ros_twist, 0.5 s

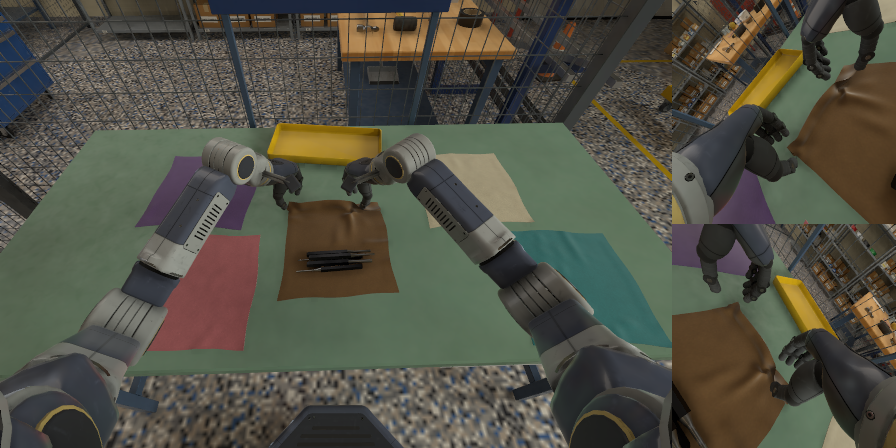R 608 -51 915, 3 2 -100, 87 50 4, 36, tips 15 21 124, 21 72 125, 4 72 125, -13 73 122, -28 75 109. L 608 113 915, 3 -2 -100, -90 43 -4, 36, tips 15 -21 124, 21 -73 125, 4 -72 125, -12 -73 122, -27 -75 109. Base. Head 0 52. Camera 110 0 1453, 61 0 -79, 0 -100 0

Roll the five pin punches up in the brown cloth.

right_twist: {linear: {x: -0.135, y: -0.091, z: 0.023}, angular: {x: -0.02, y: 0.02, z: 0.53}}
right_gripper: {position: 0.036}
right_thumb: {thumb_x: 0.000, thumb_y: 0.000, thumb_z: 0.000}
right_index: {index_x: 0.000, index_y: 0.000, index_z: 0.000}
right_middle: {middle_x: 0.000, middle_y: 0.000, middle_z: 0.000}
right_ring: {ring_x: 0.000, ring_y: 0.000, ring_z: 0.000}
right_little: {little_x: 0.000, little_y: 0.000, little_z: 0.000}
left_twist: {linear: {x: -0.128, y: 0.021, z: 0.024}, angular: {x: 0.02, y: 0.01, z: -0.60}}
left_gripper: {position: 0.037}
left_thumb: {thumb_x: 0.000, thumb_y: 0.000, thumb_z: 0.000}
left_index: {index_x: 0.000, index_y: 0.000, index_z: 0.000}
left_middle: {middle_x: 0.000, middle_y: 0.000, middle_z: 0.000}
left_ring: {ring_x: 0.000, ring_y: 0.000, ring_z: 0.000}
left_little: {little_x: 0.000, little_y: 0.000, little_z: 0.000}
cmd_vel: {linear: {x: 0.000, y: 0.000}, angular: {z: 0.000}}
head: {pan: 0.00, tilt: 0.00}
